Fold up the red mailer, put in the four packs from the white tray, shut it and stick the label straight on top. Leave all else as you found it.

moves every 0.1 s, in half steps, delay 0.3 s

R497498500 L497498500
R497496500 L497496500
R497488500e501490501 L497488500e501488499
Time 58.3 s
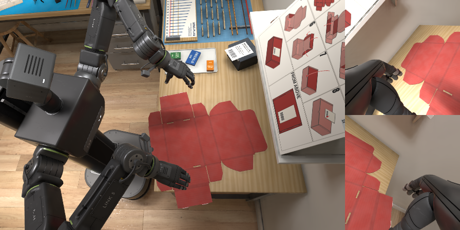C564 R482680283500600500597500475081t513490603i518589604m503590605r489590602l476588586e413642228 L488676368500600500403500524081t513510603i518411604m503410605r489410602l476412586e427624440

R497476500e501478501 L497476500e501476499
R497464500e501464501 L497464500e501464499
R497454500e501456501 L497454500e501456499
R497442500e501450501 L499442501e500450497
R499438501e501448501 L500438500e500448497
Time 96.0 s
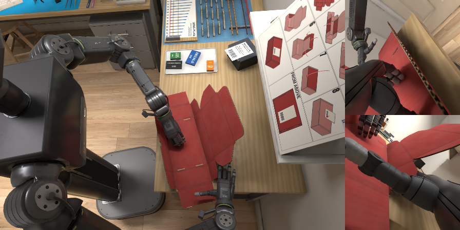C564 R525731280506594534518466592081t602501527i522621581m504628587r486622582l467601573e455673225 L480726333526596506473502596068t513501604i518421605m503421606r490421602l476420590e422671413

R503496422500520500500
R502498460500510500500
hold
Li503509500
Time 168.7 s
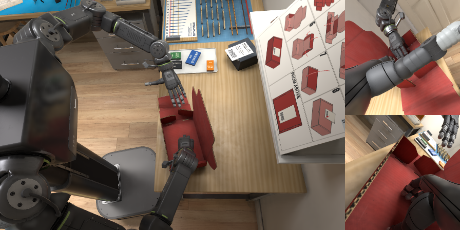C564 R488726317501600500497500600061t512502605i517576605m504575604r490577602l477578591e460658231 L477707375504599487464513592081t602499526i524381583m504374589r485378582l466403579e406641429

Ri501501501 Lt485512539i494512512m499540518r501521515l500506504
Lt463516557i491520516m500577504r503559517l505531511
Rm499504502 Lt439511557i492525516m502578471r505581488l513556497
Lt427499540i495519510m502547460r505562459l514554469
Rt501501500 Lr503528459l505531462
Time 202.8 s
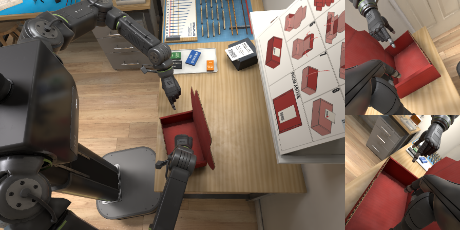C564 R487702311500600499498501600061t512489603i513588604m505537562r492534556l482532550e462648220 L477701366499600501464499593060t512511603i513413604m505463562r492466556l482468551e414636430

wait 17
Re506492500
Re520472498
Re536452498
Re543440500
Re544436504
Re542434508
R500494494503504503500t500504501i499495501e532440503 L498500507501494499500t500492501i499505501
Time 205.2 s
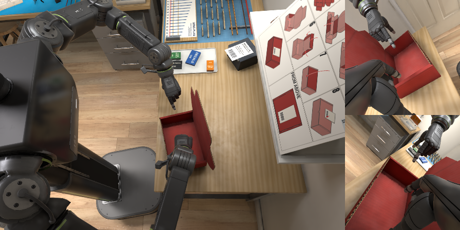C564 R487702311501600499497501600061t512489603i513588604m505537562r492534556l482532550e465644219 L477701366499600501464499593060t512511603i513413604m505463562r492466556l482468551e414636430

R505486488509516510500t500510501i499490501e509460486 L498504525504480496500
R508480479515526516500t500511501i500488501e489478470 L499506544509468492500t500495501i500504501l500499499
R510476475520532520500t500513500i500491499 L499506557511460488500t500495501i500502500r500500499
R509476474521534521500t500512500i500491499 L504508565511458488500t500499500i500495499
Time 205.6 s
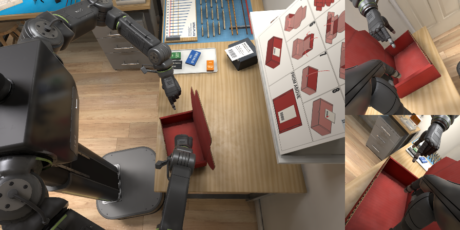C564 R487702311500600499498501600059t512490603i513586605m505537562r492534556l482532550e472633220 L477701366499600501463499593057t513509604i513414605m505463562r492466556l482468551e414636430

R509476474521534521500t500512500i500490500 L512508580511458488500t500499500i500496499
R512478474520534520500i500492500 L523510592509460489500t500493501i500502500m500500499l501500499
R512478474520536520500m500500499r500500499l500500499 L532510605510466491500t500486501i500512502m500500497r500500498l501500498
R512478474520536520500t500498500i500499500m501500500 L541508613509472492500t500502499i500497499m500500501r500500501l500500501
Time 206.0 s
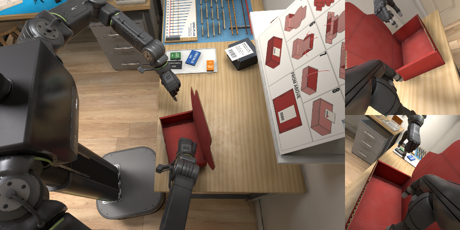C564 R489698307490599511516491598036t513505604i512572605m505537562r492534556l482532550e469630214 L477702376503600507443497582046t513501605i512422607m505463562r492466555l482467550e407632433

R510476475521534521500t500502500i500496500m500500501 L547506616507476493500t500504499i500496499m500500501r500500501l500500501
R510476475521534521500t500504500m500500501 L548506618506478492500t500509499i500494498
R509478474520534520500r500500501e479480473 L551504618507478493500
R509478474520534520500t500502500i500497500e486468475 L549508616507480493500
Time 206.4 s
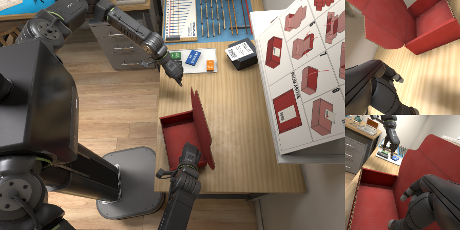C564 R491694303482595526539482590026t513513605i512565605m505537562r492534555l482532550e463629207 L483704394507599513426496568037t513493606i512425607m505463561r492467554l482467549e403629435

R509476474520534520500t501508499i501491499m500500498r500500499l500501499e487466477 L548518612506480495500
R509476476521534521500t500501500i500499500m500500499r499500500l500500501e483476478 L544532605506482495500
R507478475521534521500i500503500r500500501l500500501e479484479 L540548593506484495500
R509478474520534520500t499498500m500500501r500500501 L535558582506484495500
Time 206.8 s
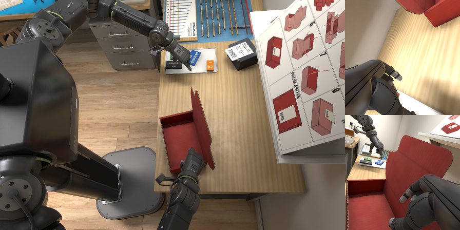C564 R493689299477588542560478577020t513516605i513561605m505537563r492534556l482532550e459626201 L492705415508598518418497557048t513502605i512419605m505463562r492466555l482467550e405629435

R507478475520534520500t500499500i500502500 L532566576506486495500
R507478475520534520500 L526560565506488495500
R507476475520536520500 L516538539
R510474478522536518500
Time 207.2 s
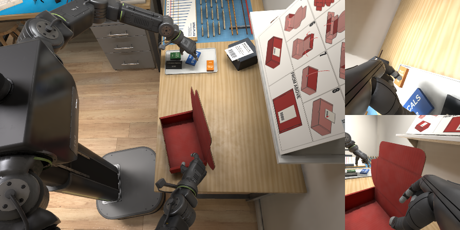C564 R495685295477578558577478560018t513518604i513561605m505537562r492534556l482533550e456622197 L500713433509597521412498548049t513502605i512419605m505463562r492466555l482467550e411635431

R515472481523534520500e470508484
R528466489520532520500e482508492 L499500499
R548456503516526515500
R568448520511518509500 L499500499
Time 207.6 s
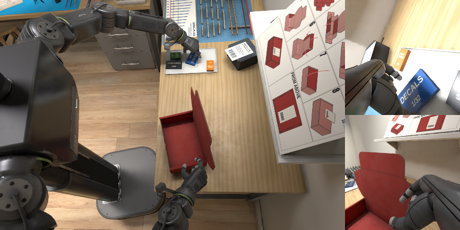C564 R497681291483568572591482539019t513517604i513561605m505537562r492534556l482533550e450622194 L503721442509597523410499543049t513502605i512419605m505463562r492466555l482467550e417642426

R580446533505510506500
R570452534
R543468521500502500500
R515484508
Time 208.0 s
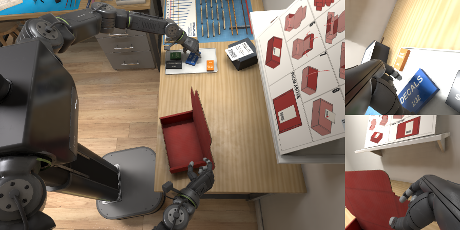C564 R505673291489558581597488521019t513517604i513561605m505537562r492534556l482533550e450621194 L503721442510597524410499543049t513502605i512419605m505463562r492466555l482467550e417642426

hold
hold
hold
R500500500
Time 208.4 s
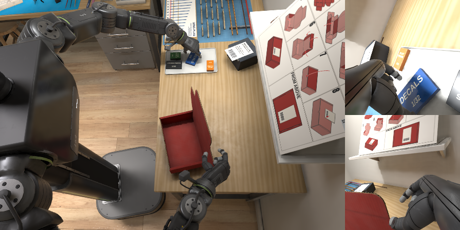C564 R514667296490557581598490519019t513517604i513561605m505537562r492534556l482533550e458616198 L504721442510597524410499543049t513502605i512419605m505463562r492466555l482467550e417642426

hold
L499496499
L499496499
hold
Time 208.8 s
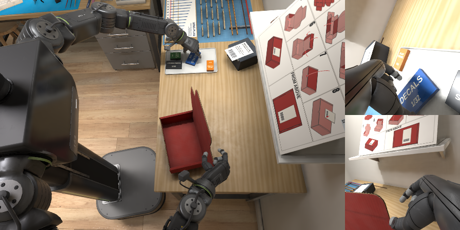C564 R514667296490557581598489519019t513517604i513561605m505537562r492534556l482533550e458616198 L503721442510597524410499543049t513502605i512419605m505463562r492466555l482467550e417642426

hold
L503506500499500499500t500498500i500502500
L506516500t500495500i500505500
L504524499500498497500
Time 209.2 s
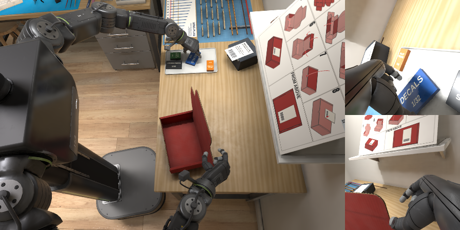C564 R514667296490557581598489519019t513517604i513561605m505537562r492534556l482533550e458616198 L504721442510597524410499543049t513502605i512419605m505463562r492466555l482467550e417642426

L501526499t500496500i500505500
L500518500t500496500i500505500
L499508499t500496500i500505500
Lt500496500i500505500
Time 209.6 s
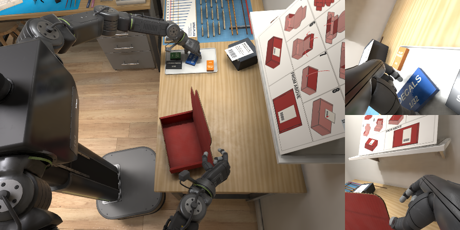C564 R514667296490557581598489519019t513517604i513561605m505537562r492534556l482533550e458616198 L505724442511597523409500543042t513498605i512424605m505463562r492466555l482467550e418644424

Li500505500
Lt500496500i500505500
Lt500496500i500505500
Li501505500
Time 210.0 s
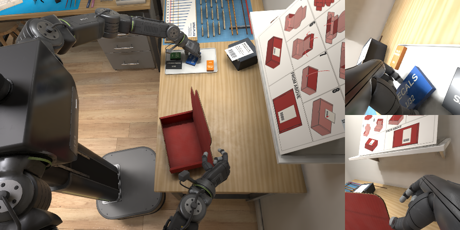C564 R514667296490557581598489519019t513517604i513561605m505537562r492534556l482533550e458616198 L505726442511597524409500542036t512494604i512429605m505463562r492466555l482467550e419646423

Lt501497500
Lt501490499i501511499m500500498r500499498l500500499
Lt501483498i502518497m500500497r500500497l500500498
Lt501482498i502519497
L497496500t501480498i502520497m500500497r500500498l501500498
L497478497r500500498l501500498
L496454493m500500497r500500498e485462529
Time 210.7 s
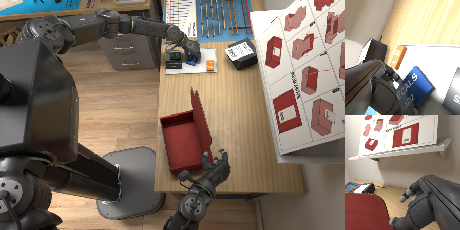C564 R514667296490557581598489519019t513517604i513561605m505537562r492534556l482533550e459616198 L505726442511597524409500542031t512491604i512432605m505463560r492466553l482467548e419646423

L485430468500496500500r500500498l500500498e466438546
L470420439500492500500
L459420414497488500500m500500498r500500498l500500498
L455426401497486500500
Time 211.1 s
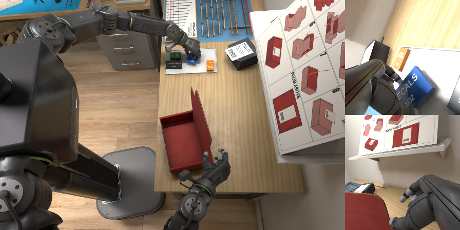C564 R515667296490557581598489519019t513517604i513561605m505537562r492534556l482533550e458616198 L505721441511596524409500542031t512491605i512433605m505463557r492466551l483467546e418643425

L453446392497484500500
L452462388500484500500m500499498r499499499l500499499
L451478384500482500500
L449484382499482499500
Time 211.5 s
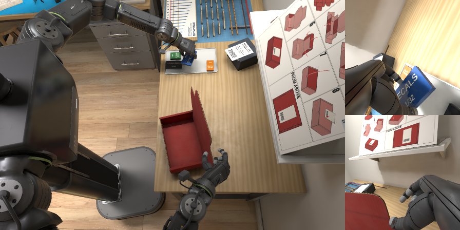C564 R514667296490557581598489519019t513517604i513561605m505537562r492534556l482533550e458616198 L498708427509597525406500535031t512491605i512433605m505463555r492466549l482467544e408631433

L449488382499482499500
L449490382499482499500r500499499l500499499
L452492379499482501500
L458492380499482501500
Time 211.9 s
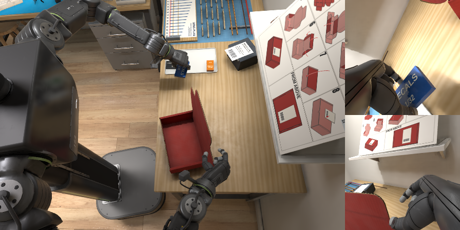C564 R514667296490557581598489519019t513517604i513561605m505537562r492534556l482533550e459616198 L489704406506597525403500525031t512491605i512433605m505462553r491466548l482466544e403632434

L472494378500482500500
L488496380500484500500e548580439
L497496406500488500500
L502498439
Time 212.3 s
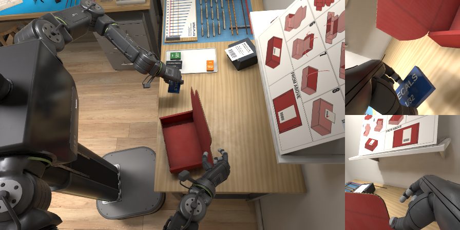C564 R514667296490557581598489519019t513517604i513561605m505537562r492534556l482533550e459616198 L481703385504597525401500514031t512491605i512433605m505462553r492465547l482465543e403641430

L502498463500496500500
L502500472500496500500
L506496455497500500500e557490489
L506496449e613430510
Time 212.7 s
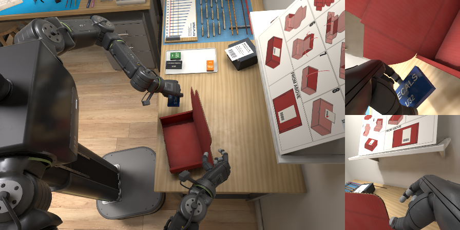C564 R515667296490557581598489519019t513517604i513561605m505537562r492534556l482533550e459616198 L481702369502597526400500507031t512491605i512433605m505462553r492465547l482465543e410653421

L503500470499496501500e642382519
L501502486e636374506
L501502486500492503500e627380481
L507498451500490503500e659368423
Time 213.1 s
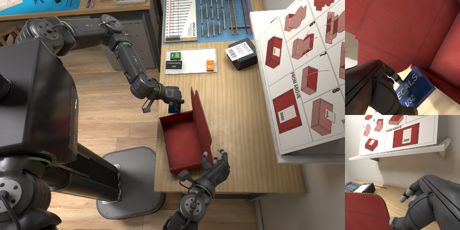C564 R514667296490557581598489519019t513517604i513561605m505537562r492534556l482533550e459616198 L482702361503597524400501507031t512491605i512433605m505462553r492465547l482465543e420651419

L515496420503486503500e676366364
L523496399504482502500e657386324
L525496387504482502500e613422317
L523494378501482501500e576448326
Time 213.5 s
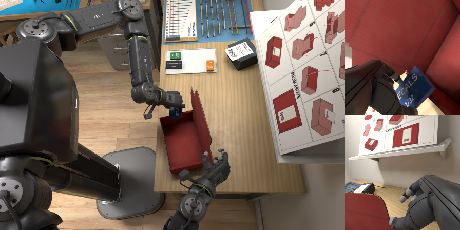C564 R514667296490557581598489519019t513517604i513561605m505537562r492534556l482533550e459616198 L483703355501597524400500502031t512491605i512433605m505462553r492465547l482465543e445630415

L519496376500484500500e547476341
L519508382500484500500e526500357
L517524389500486500500e509526374
L514552413500488500500e496554408
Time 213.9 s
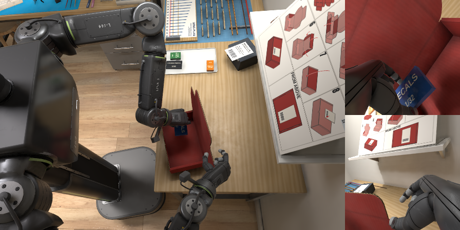C564 R515667296490557581598489519019t513517604i513561605m505537562r492534556l482533550e458616198 L488703334498597526400500491031t512491605i512433605m505462553r492465547l482465543e468614385

L509574441e484584442
L505588466497496500500e475600472
L500590482e468602485
L499574493e469584495
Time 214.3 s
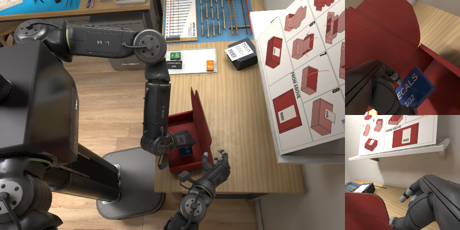C564 R514667296490557581598489519019t513517604i513561605m505537562r492534556l482533550e459616198 L491709316495596526402500482031t512491605i512433605m505462553r492465547l482465543e471617362

L497554500e475562498
L497530503e486534502
hold
hold
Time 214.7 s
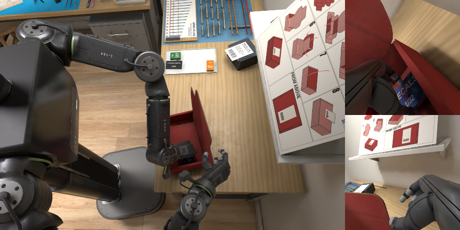C564 R514667296490557581598489519019t513517604i513561605m505537562r492534556l482533550e459616198 L492723312494597525402499480031t512491605i512433605m505462553r492465547l482465543e466634357

hold
hold
hold
L498498504
